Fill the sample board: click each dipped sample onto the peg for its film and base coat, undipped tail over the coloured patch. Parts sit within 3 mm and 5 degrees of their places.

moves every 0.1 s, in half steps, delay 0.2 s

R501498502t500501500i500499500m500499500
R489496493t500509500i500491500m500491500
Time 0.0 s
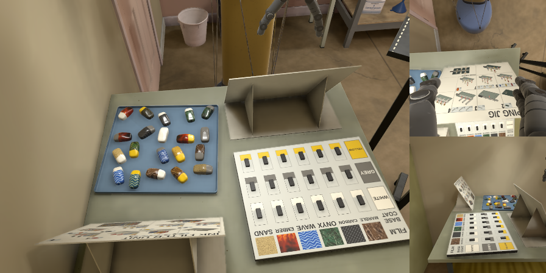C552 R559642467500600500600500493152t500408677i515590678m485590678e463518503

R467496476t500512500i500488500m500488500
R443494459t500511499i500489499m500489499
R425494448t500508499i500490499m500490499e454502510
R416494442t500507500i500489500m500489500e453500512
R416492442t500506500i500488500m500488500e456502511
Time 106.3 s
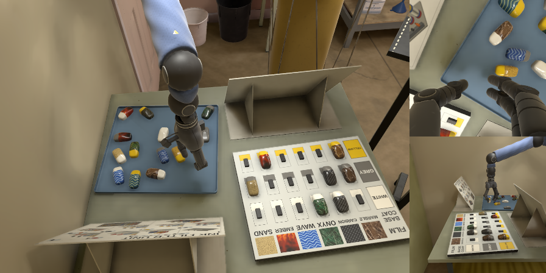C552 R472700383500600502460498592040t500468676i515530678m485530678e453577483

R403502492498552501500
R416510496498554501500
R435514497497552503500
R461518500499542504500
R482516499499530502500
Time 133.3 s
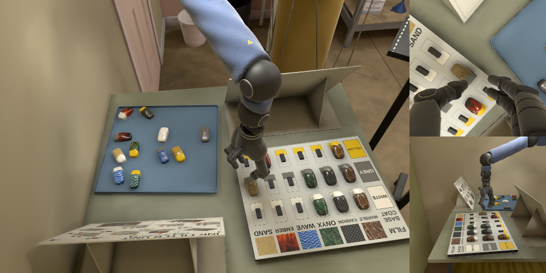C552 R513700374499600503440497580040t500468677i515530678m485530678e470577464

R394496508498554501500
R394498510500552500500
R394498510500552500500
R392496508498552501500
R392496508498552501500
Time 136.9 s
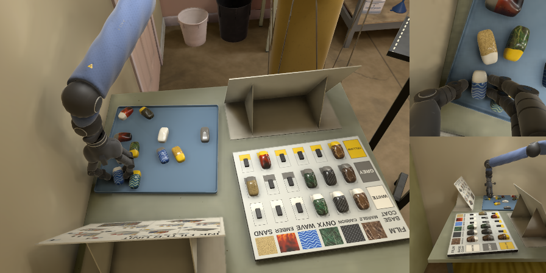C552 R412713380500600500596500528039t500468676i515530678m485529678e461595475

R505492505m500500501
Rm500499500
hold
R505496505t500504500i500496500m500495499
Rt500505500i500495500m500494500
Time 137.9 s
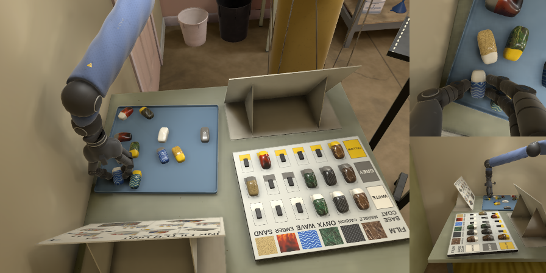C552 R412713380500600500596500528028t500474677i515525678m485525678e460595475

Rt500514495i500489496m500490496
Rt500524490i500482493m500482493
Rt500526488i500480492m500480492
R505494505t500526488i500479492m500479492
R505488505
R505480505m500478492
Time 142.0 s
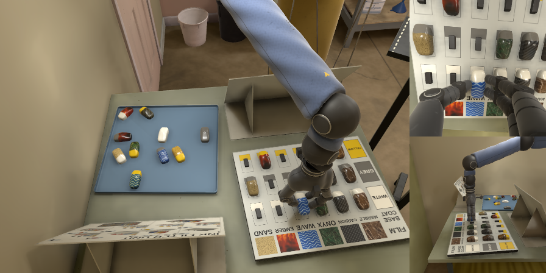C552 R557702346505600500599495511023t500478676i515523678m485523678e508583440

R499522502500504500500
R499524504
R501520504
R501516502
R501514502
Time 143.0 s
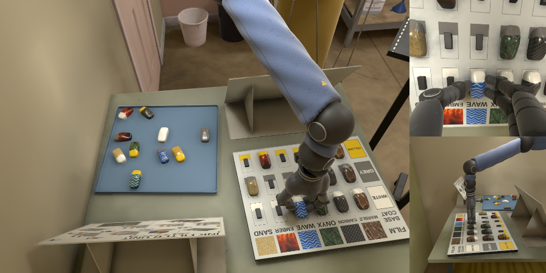C552 R557709346505600500599495509023t500478675i515523678m485523678e510586439

R502508501
R502500501
R501494502
hold
hold
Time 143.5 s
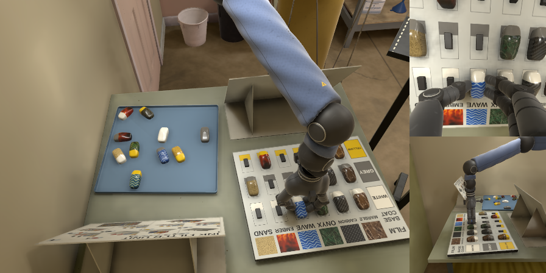C552 R557709346505600501599495509023t500478675i515523677m485523678e510586439

R504494501
R504492501
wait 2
R502496501t500513496i500489497m500489497
Rt500501500i500499500m500499500
Rt500499500i500501500m500501500
Rt500498500i500503500m500503500
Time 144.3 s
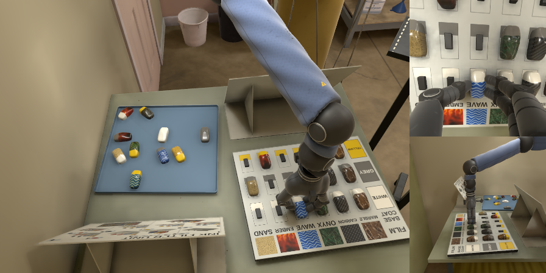C552 R557709346505600500599495509023t500477675i515523678m485523678e509586440

R502492501t500497499i500503499m500503499
R503484503t500494500i500505500m500506500
R503468503t500494501m500505500
R499456504
R479462509i500502500
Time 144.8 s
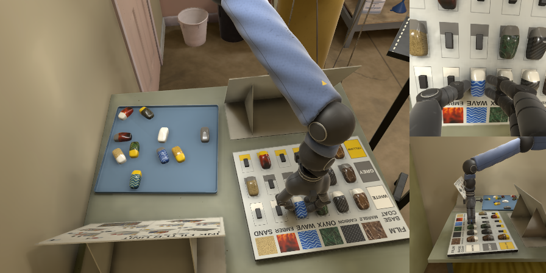C552 R557707346505600500599495509032t500473675i515527678m485527678e509585440

R457476513
R433486519502502501500
R413490522e456492523
R402494525499502502500
R399496528499502502500
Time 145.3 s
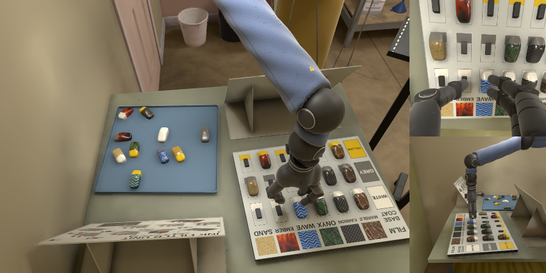C552 R545700349505600501600495509039t500469677i515530678m485531678e498580445

R397496528499502502500
R397496528499502502500
R397496528501502502500
R395496527e462498527
R396496525499502502500e461494529
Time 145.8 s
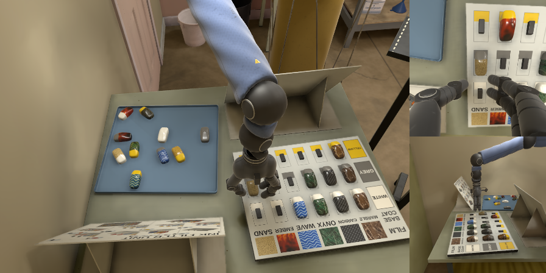C552 R517700356503600500600497507039t500469677i515530678m485531678e481579456

R397496528499504502500
R395498529
R395496527
R396496525499502502500
R398496526
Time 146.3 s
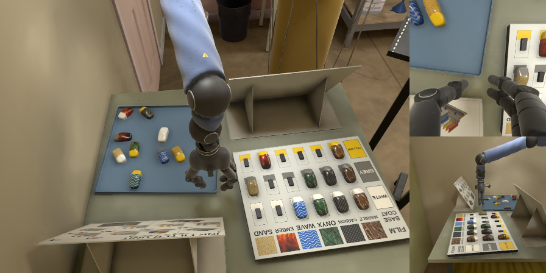C552 R490700362503600500600497505039t500469677i515530678m485531678e470578464

R399496528499502502500
R395496529e481502518
R397496528499502502500e488500513
R398494526499504504500
R397498528
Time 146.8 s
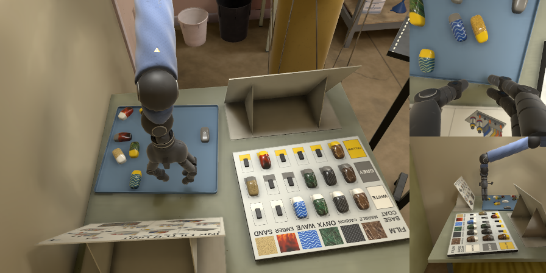C552 R461700369502600500600498503039t500469677i515530678m485531678e461578473

R399504526
R413510524501502502500
R433514519
R459516512499502504500
R481516507
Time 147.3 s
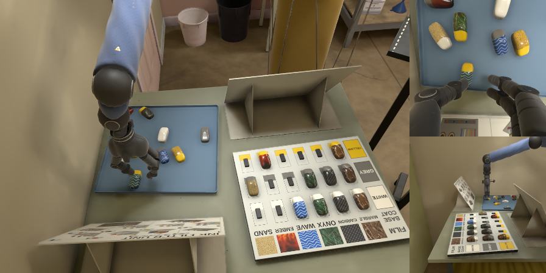C552 R434701375501600500600499501039t500469677i515530678m485531678e457579477

R494510507
R501506504
hold
R505498504500500500500
hold
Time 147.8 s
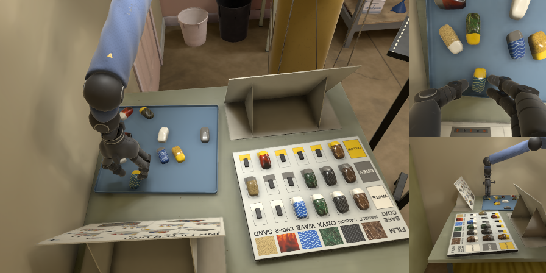C552 R427706377500600500600500500039t500469677i515530678m485531678e457582477

R503496503
R503498503500502500500
R508508502500510500500
R510518501500516500500
R508522502500512500500
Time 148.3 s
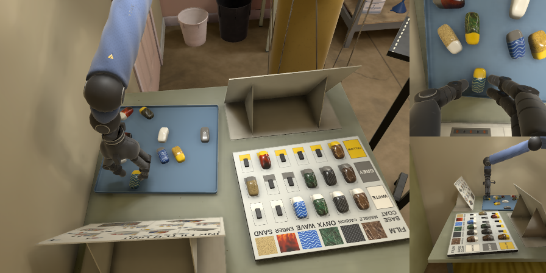C552 R428707377500600500600500497039t500469677i515530678m485531678e458583477

R505520504
R503512505
R501506504
hold
hold
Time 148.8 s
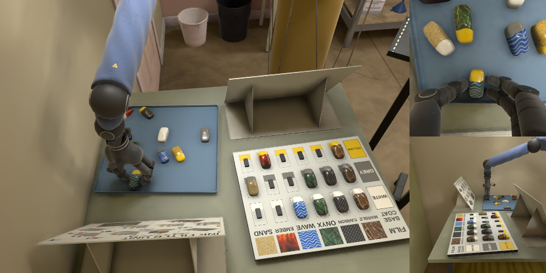C552 R429712376500600500600500492039t500469677i515530678m485531678e459586476

hold
R503496503
hold
R505496504
hold
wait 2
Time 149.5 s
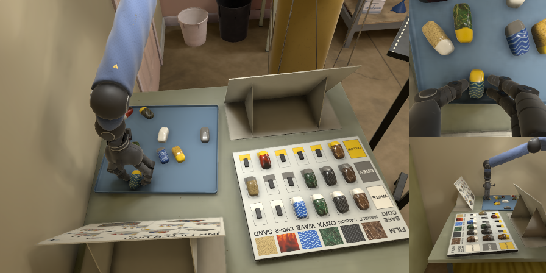C552 R429713376500600500600500492039t500469677i515530678m485531678e459587476

Rt500505500i500495500m500495500
hold
Rt500505500m500495500
Rt500505500i500495500m500495500
Rt500505500i500495500m500495500
Rt500502500i500495500m500495500
Rt500505498i500497499m500496499
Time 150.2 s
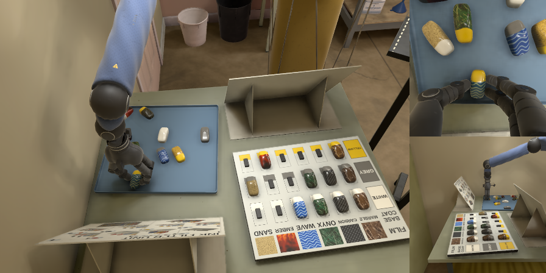C552 R429713376500600500600500492029t500474677i515525678m485525678e459587476

Rt500516494i500489496m500489496
Rt500525489i500482493m500482493
Rt500527488i500480492m500480492
R503490503i500479492m500479491
R503484503m500479492
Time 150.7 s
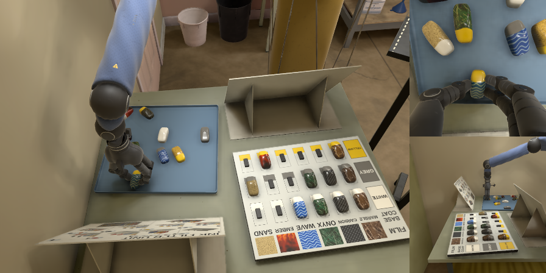C552 R429713376500600500600500492024t500477676i515523678m485523678e459587476

R503472503
R503460505e507486491
R515452506e502478494
R538452506500498500500
R564462509500496500500
